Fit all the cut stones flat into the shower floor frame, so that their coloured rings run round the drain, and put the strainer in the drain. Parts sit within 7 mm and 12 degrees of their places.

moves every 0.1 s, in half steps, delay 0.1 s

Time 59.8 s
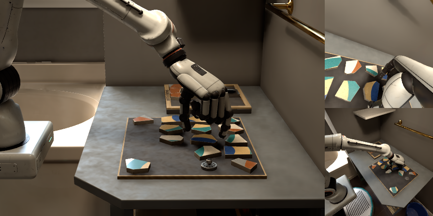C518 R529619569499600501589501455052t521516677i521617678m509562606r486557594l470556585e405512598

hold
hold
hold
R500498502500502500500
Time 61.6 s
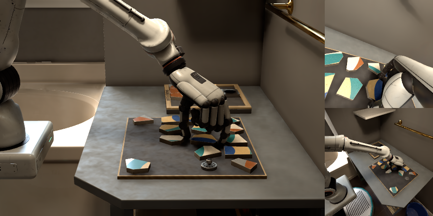C518 R529625569499600500589501455052t521516677i521616678m509562606r486557594l470556585e407512597

Rt500505500
Rt500504500i500495500
Rt500504500i500495500
Rt500499500i500499500
R498502500t500504500i500495500m500500498r499500499l500500499
Rt500510499i501489499m500499495r500500496l501500496
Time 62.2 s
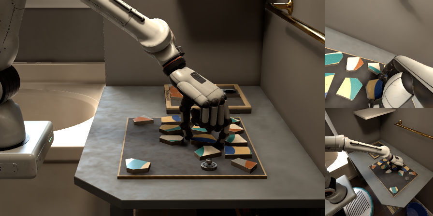C518 R529625569499600500589501455045t521521677i521612678m509562605r486557594l470556585e407512597

Rt501516498i502485498
Rm500500495r500500496l501501496
Rt501516498i501484498m500500495r500500496l501501496
Rr500500496
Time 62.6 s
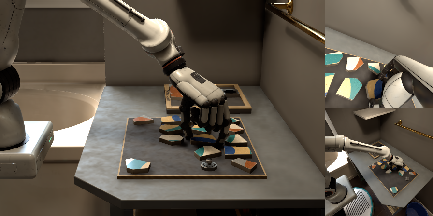C518 R529625569499600500589501455042t521523677i521611678m509561599r486557588l470557580e407512597

Rm500500496r500501496l500501497
Ri502484498m500500496r500501496l500501497
hold
R498494500m500500496r499501496l500501497
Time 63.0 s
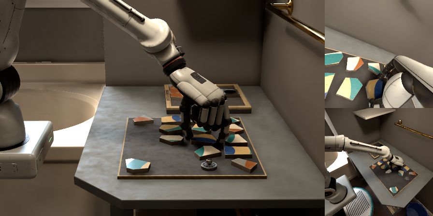C518 R529625569499600500589501455042t521523677i521611678m509561594r487557584l470558576e407512597

R498480500
R501464508500496500500m500501497r499501497l500501497
R502452523500486500500m500502498r500502498l500501498
R505454543500474500500
